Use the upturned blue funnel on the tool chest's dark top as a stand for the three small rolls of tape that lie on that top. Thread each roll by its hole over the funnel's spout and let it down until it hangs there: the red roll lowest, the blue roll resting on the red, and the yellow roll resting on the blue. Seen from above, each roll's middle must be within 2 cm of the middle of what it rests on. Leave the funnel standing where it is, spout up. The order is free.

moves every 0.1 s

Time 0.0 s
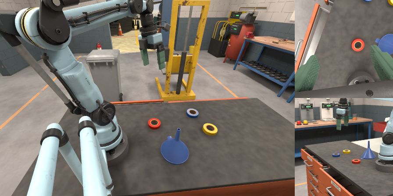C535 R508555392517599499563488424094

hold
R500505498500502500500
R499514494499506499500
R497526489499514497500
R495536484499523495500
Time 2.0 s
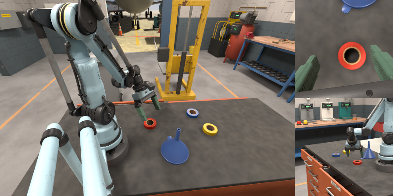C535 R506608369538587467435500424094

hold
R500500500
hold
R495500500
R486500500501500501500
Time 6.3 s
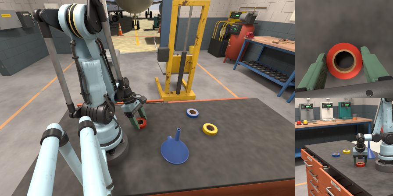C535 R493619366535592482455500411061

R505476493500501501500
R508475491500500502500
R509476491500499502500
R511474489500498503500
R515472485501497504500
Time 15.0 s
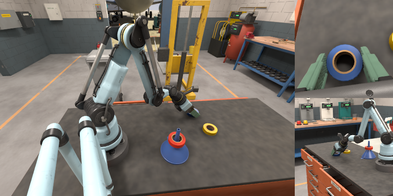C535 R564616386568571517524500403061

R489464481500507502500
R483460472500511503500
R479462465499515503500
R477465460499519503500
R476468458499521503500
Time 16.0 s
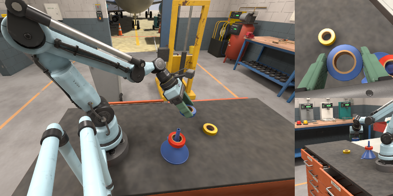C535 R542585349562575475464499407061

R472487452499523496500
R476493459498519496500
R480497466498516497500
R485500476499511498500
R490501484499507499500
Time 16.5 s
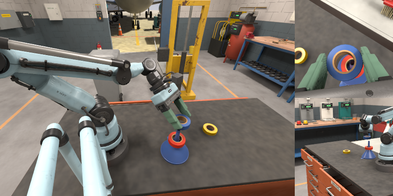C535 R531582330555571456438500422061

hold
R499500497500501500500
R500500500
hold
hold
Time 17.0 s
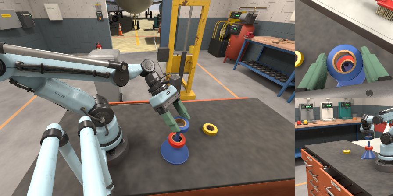C535 R530582328554571455436500423061

R500509500
R500519500
R500527500
R500529500
R500526500
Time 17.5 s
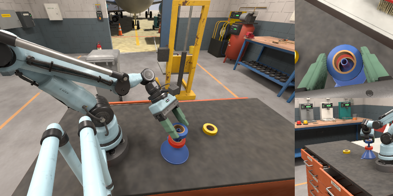C535 R530591328554571454436500423061

R500520500
R500513500
R500509500
hold
hold
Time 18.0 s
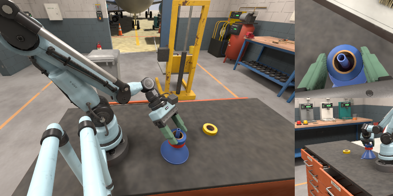C535 R530598328554571455436500423061

hold
hold
R500502500
R500504500
R500500500
hold
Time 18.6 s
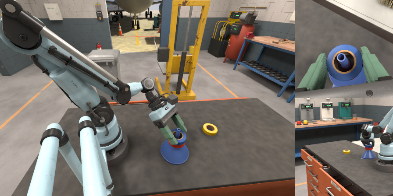C535 R530598328554570454436500423061

R500500500
hold
hold
hold
R500500500500500500515
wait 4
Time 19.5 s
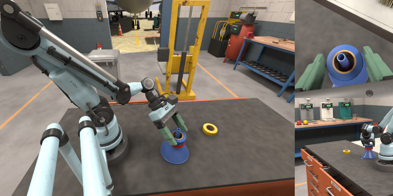C535 R530598328554571455436500423069

hold
hold
hold
R501491501500500500518
R503480503
R509469507500497501500
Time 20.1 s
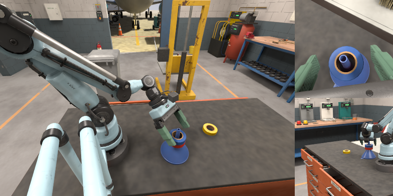C535 R530594328554571455436500423094

R518464513500493502500
R530468522501488503500
R540477531502484503500
R547490537502480503500
R549501539501478502500
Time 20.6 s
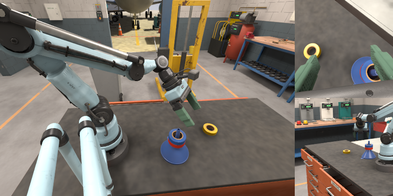C535 R543582338558574466450499413094

R548514537501477500500
R546525534501477499500
R541536528501479497500
R534542523500482496500
R524542515500486496500
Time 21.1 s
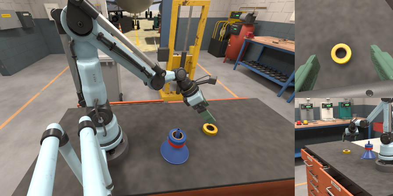C535 R567594355568573491487500401094

R517538508500490497500
R510529503500494498500
R505519501
R501510501
R500503500
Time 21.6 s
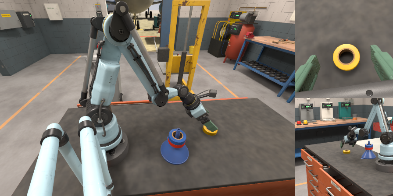C535 R572607358571571498497500400094

R500500500
hold
hold
R503506500
R506513500
R509519499
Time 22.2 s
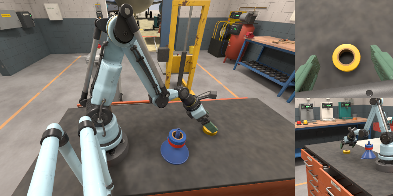C535 R573609358570571498497500400094

R510520499500499500500
R509519499
R507517500500500500460
R505512500500500500460
R503508500500500500460
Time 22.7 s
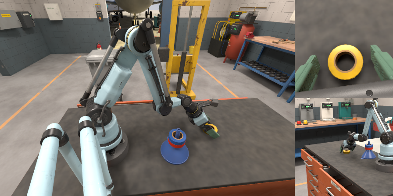C535 R577618357571571498498500400094

hold
R500502500500500500460
R500500500500500500472
hold
hold
hold
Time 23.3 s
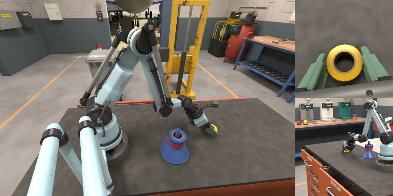C535 R578619357571571498498500400061

hold
R498492499
R496482498
R489469494500503501500
R482460489500507502500
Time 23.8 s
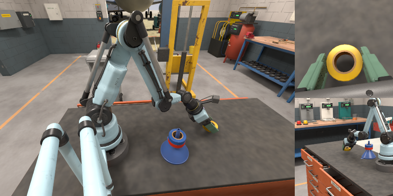C535 R575611356570572496495500400061

R473457483500511503500
R467458479500514503500
R462462476500516502500
R459465474500517501500
R457469473499518500500
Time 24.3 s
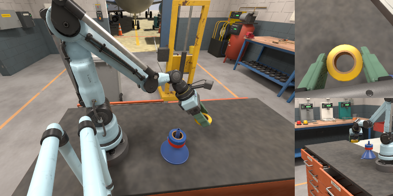C535 R557591345564574480471499404061

R456472472499519499500
R455476471499518498500
R455481471499516497500
R459488474498512498500
R466494479498509498500
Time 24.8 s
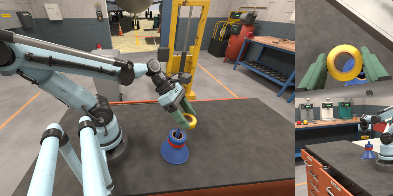C535 R536582332559572463448499415061

R476499485499506498500
R484502490
hold
hold
hold
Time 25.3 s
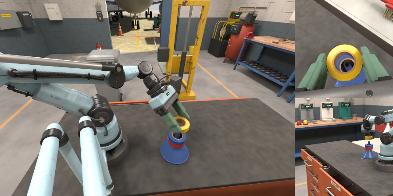C535 R530582328559571461444500417061

R500500500
hold
R499503500
R499510500
R500516500
R500520500
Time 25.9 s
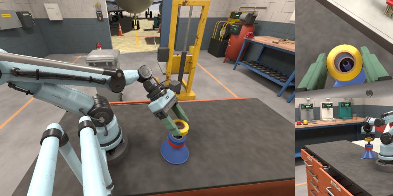C535 R530587328559571460444500417061

R500519500
R500516500
R500512500
R500509500
R500505500
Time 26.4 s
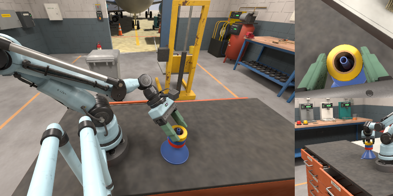C535 R530593328559571461444500417061

hold
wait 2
R500502500
R500504500
R500500500
hold
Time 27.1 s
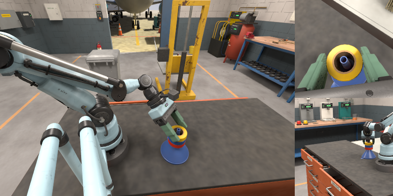C535 R530593328559571460444500417061

hold
hold
hold
hold
R500500500500500500515
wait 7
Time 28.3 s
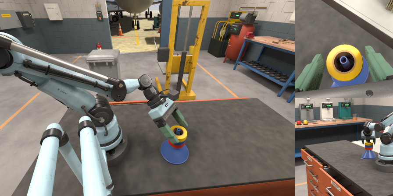C535 R530593328559571461444500417076

R500493500500500500518
R500485500
R500474500
R500465500
R500459500
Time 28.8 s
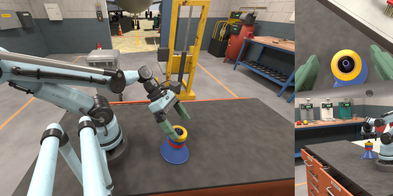C535 R530584328558571461444500417094

R500459500
R500463499
R500470499
R500479500
R500486500
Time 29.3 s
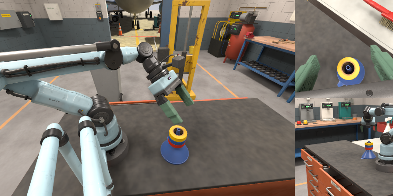C535 R530568328558571461444500417094

hold
hold
hold
hold
hold
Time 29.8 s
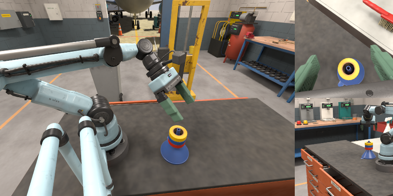C535 R530566328559571461444500417094

hold
hold
hold
hold
hold
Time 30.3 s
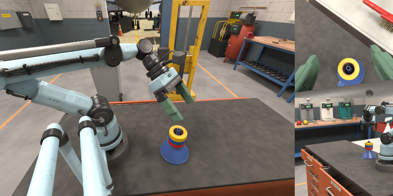C535 R530566328559571461444500417094

done
